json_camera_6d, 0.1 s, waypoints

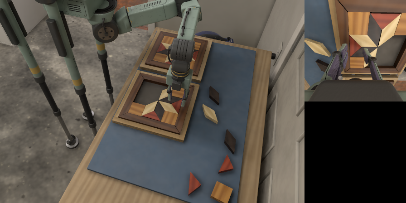R 98 -13 1013, 0 61 79, -95 -24 19, 43. Base. Camera 878, 0 -61 -79
{"arm": {"position": [0.098, -0.013, 1.013], "rotation": [-0.310, 0.754, -0.579, -0.951, -0.242, 0.193], "gripper": 0.043}, "base": [0.000, 0.000, 0.000]}

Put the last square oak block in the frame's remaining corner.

{"arm": {"position": [0.097, -0.013, 1.014], "rotation": [-0.313, 0.752, -0.581, -0.950, -0.248, 0.191], "gripper": 0.043}, "base": [0.000, -0.004, 0.000]}
